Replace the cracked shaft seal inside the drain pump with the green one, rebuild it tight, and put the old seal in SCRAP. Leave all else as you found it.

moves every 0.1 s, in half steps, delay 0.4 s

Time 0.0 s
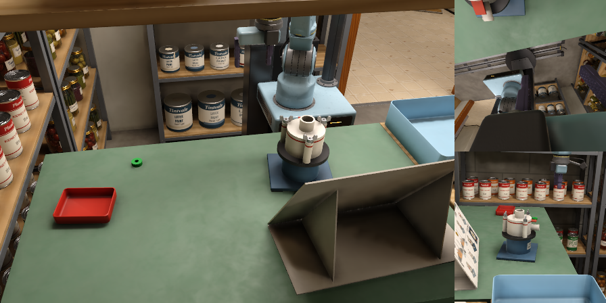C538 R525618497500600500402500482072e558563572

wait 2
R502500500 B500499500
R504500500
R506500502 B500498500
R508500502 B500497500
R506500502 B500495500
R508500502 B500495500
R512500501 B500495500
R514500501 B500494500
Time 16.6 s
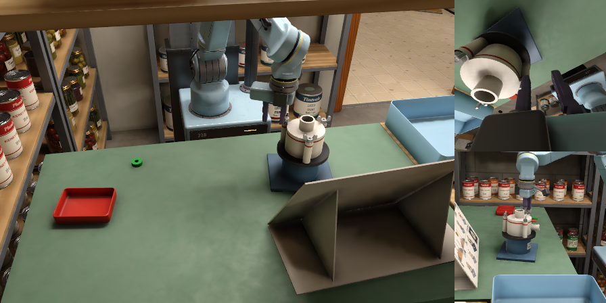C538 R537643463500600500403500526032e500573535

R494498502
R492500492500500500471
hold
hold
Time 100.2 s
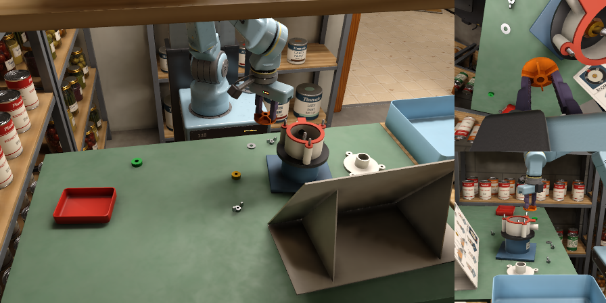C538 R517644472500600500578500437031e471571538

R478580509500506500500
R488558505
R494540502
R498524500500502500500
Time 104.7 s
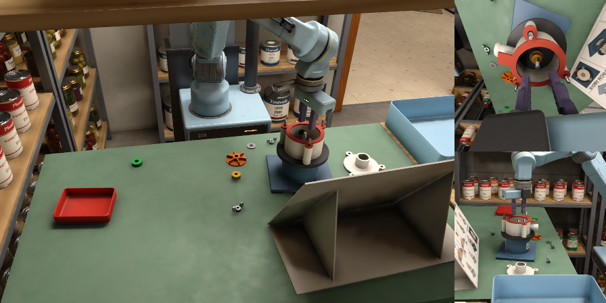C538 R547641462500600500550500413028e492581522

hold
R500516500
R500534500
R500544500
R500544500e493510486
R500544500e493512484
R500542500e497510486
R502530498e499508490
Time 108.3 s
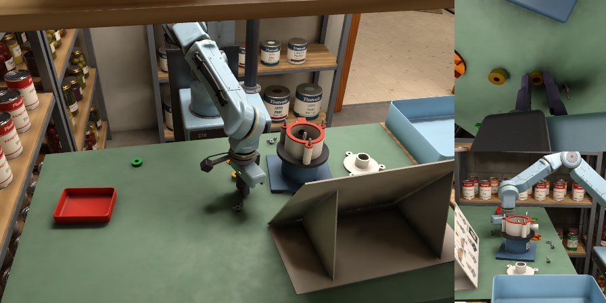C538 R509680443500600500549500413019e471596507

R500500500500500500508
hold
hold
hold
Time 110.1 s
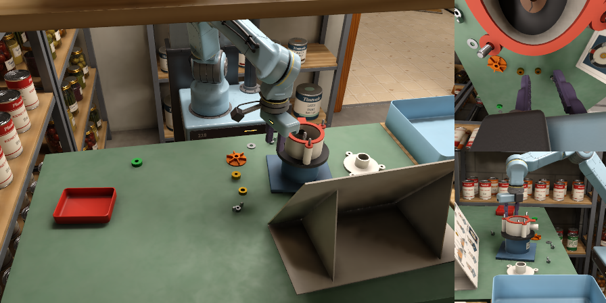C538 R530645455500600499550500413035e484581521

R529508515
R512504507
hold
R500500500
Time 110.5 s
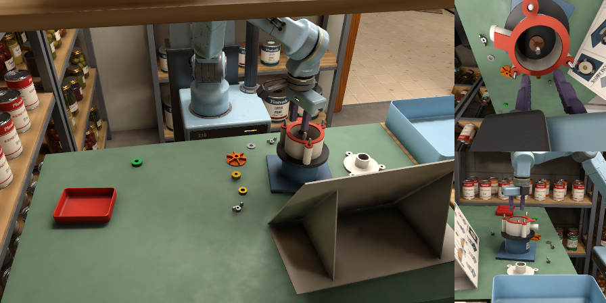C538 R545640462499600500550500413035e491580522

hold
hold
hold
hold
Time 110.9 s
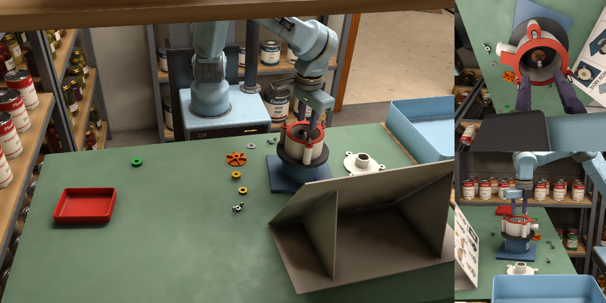C538 R547640463500600500550500413035e492580522

R502520500
R502540500500500498500
R500550498
R500550500
R500550500
R500546500
R500534498
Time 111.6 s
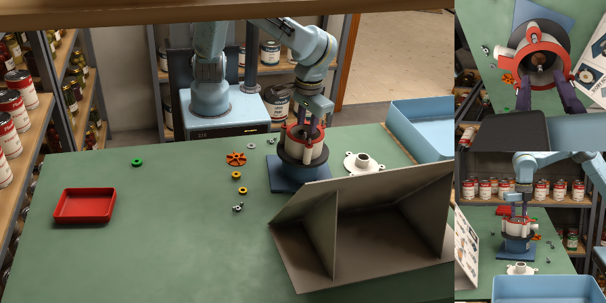C538 R547647463500600500550500413035e491582521

R504522496500500500465
R504512496
hold
hold
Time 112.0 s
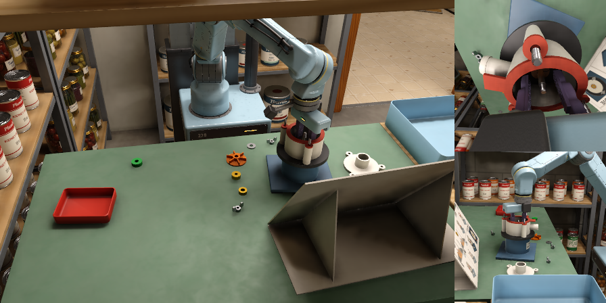C538 R547656463500600500550500413035e491584518

hold
R500500500
hold
hold
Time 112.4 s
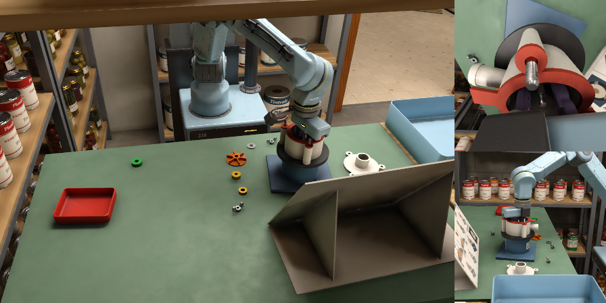C538 R548658462500600500550500413028e491585517

R500476500
R500450500
R500426500e499486516
R496416498
R484434495
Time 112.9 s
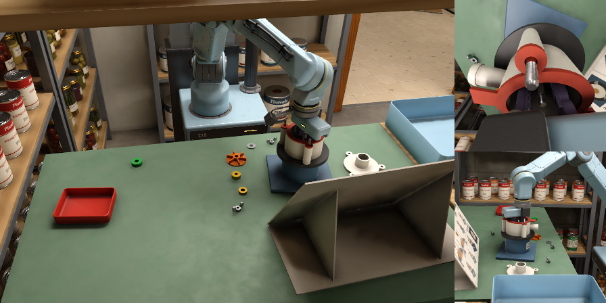C538 R548658462500600500550500413027e491584518

R468464494500502500500
R435490483502504500500
R403502477502506500500
R386514472500508500500
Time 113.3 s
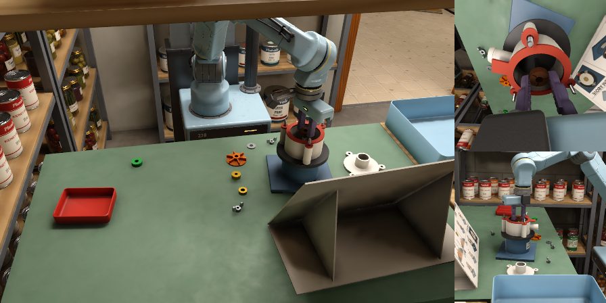C538 R547642462501600500550499413027e491581522

R382524470500508502500
R380530470500506502500
R380532470500506500500e440508497
R380532470500506500500
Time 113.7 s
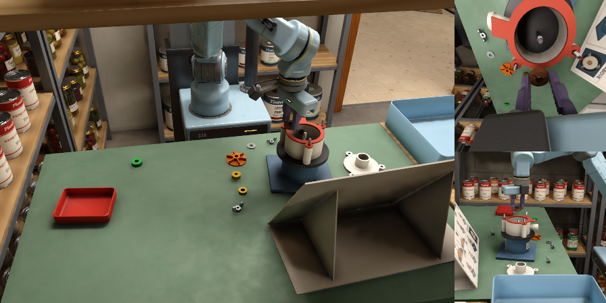C538 R528641457501600500546500411027e482579524

R382532470500506500500
R384532470500508500500
R382530470500508500500
R380532470500506500500
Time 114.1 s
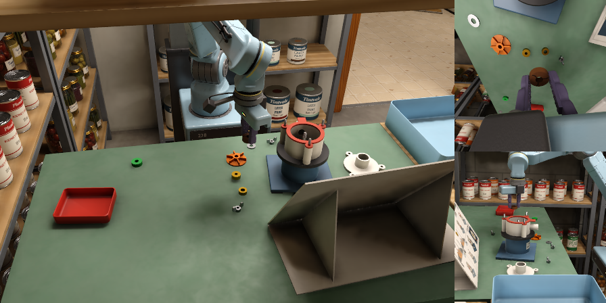C538 R504646451500600500542500409027e469580524

R380532470500506500500
R382530472500506500500
R380530470500506502500e445540481
R382532470498508502500
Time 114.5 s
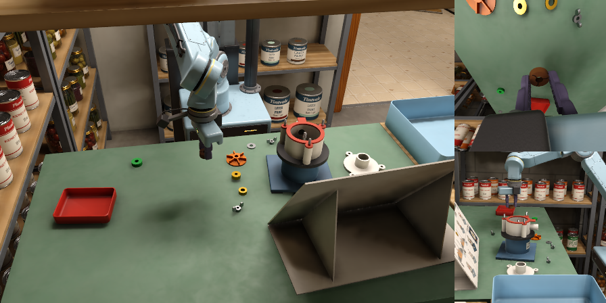C538 R479653444500600500537500407027e458585521

R380534470498508500500
R382530470500506500500
R384530470500506500500
R393530473500506500500
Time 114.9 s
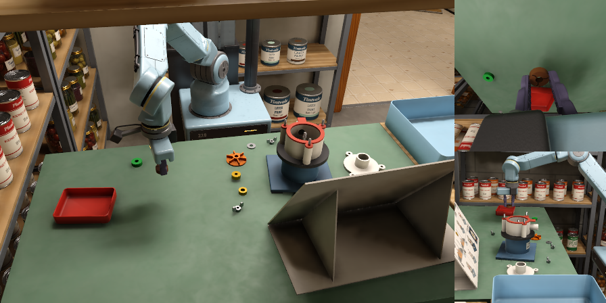C538 R452660438500600500533500406027e447593517

R405526477500506502500
R433518481500504502500
R463510490
R484502497
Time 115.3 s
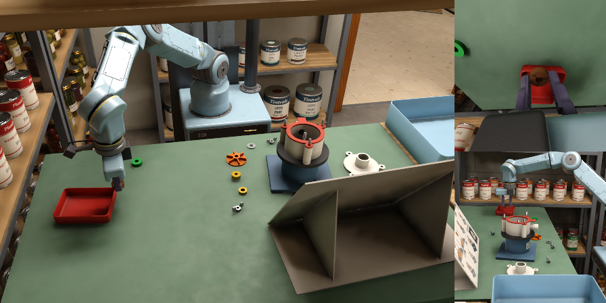C538 R424668431501600500527500404027e438606511

R496500498
hold
hold
hold
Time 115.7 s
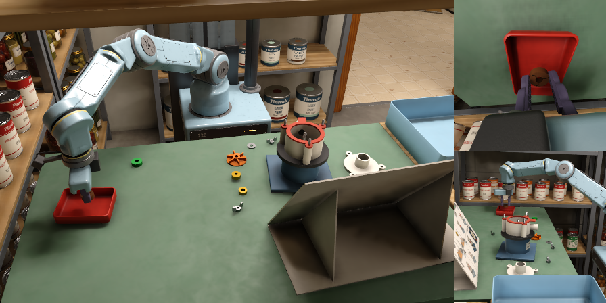C538 R414671428500600500525500403027e436614507

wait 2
R498518500
R496536500
R494540500
R496532502
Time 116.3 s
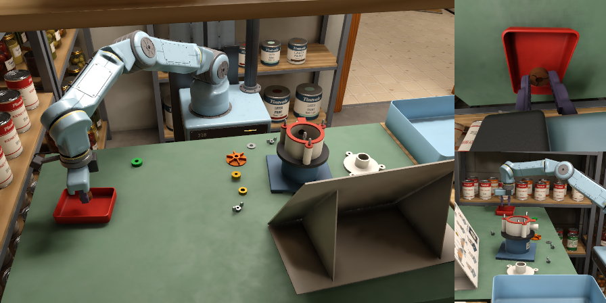C538 R414671428500600500526500403027e436614507

R498522500
R500516500
R502508500
R500504500500500498500
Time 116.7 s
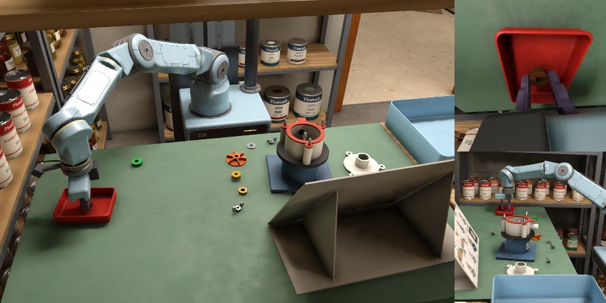C538 R413678428500600500525500403027e435617507

R500504500
hold
R500500500500500500500
hold
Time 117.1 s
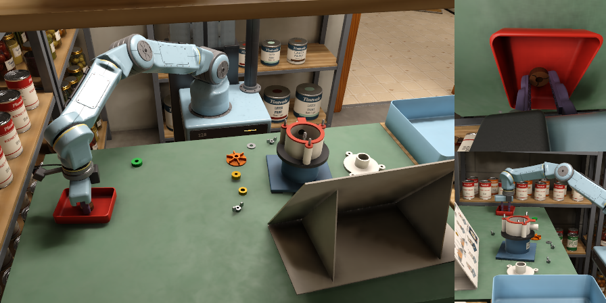C538 R413680428500600500525500403027e434617507

hold
hold
R500500500500500500510
R500500500500500500508
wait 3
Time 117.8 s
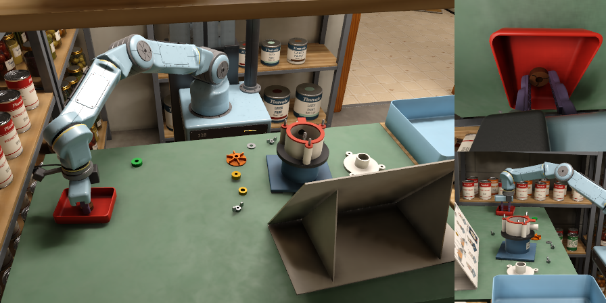C538 R413680428501600499525499403029e434617507

hold
R500484504
R501468510
R509458528
R522462547502498500506
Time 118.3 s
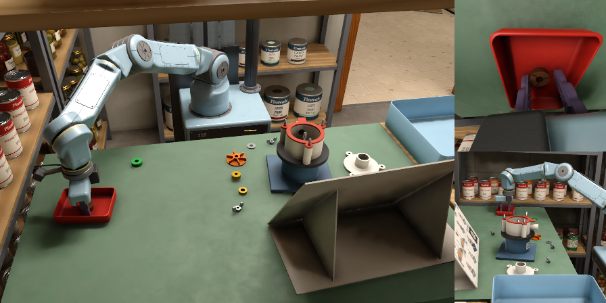C538 R413679428501600500525499403035e434617507

R531476567502496500500
R538494576500494500500
R540500584
R547502592500496500500
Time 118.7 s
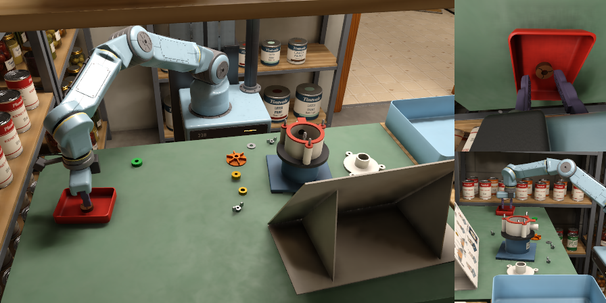C538 R415672434500600500526500403038e434608513

R549506600502494500500
R549508602502494500500
R547510592500494498500e513450565
R533508564500496498500
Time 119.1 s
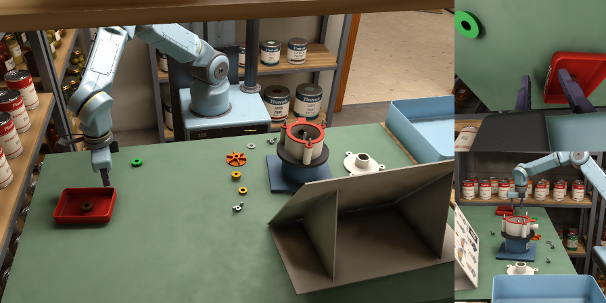C538 R424672452500600500529500404041e435591528

R518506539
R509502516
hold
hold
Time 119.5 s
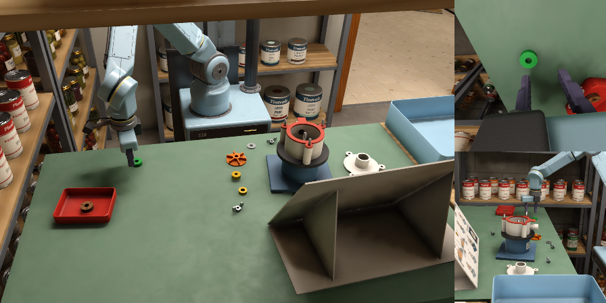C538 R433673471500600499533499406041e438580541

hold
hold
hold
hold
R500514502500498500500
